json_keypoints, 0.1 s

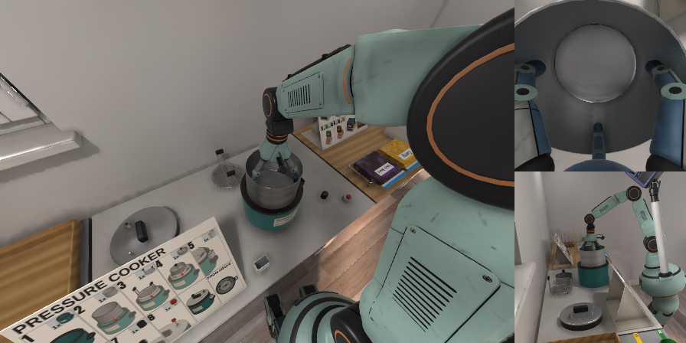R 409 66 1059, 0 4 -100, 56 83 3, 142, tips 0 -88 141, 70 36 146, -71 36 146. Base. Camera 49 194 1511, 63 -14 -76, -21 -98 0
{"arm": {"points": [409.0, 62.1, 1178.5, 364.2, -0.8, 1056.0, 454.7, 133.6, 1061.1], "thumb": [0.0, -87.6, 140.8], "index": [70.1, 36.1, 145.8], "middle": [-71.2, 36.1, 146.3]}, "base": [0.0, 0.0, 0.000]}

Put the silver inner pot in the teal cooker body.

{"arm": {"points": [408.0, 61.6, 1150.5, 363.0, -1.5, 1028.2, 453.5, 132.8, 1032.9], "thumb": [0.0, -107.4, 127.7], "index": [91.9, 52.7, 131.8], "middle": [-92.3, 53.7, 131.5]}}
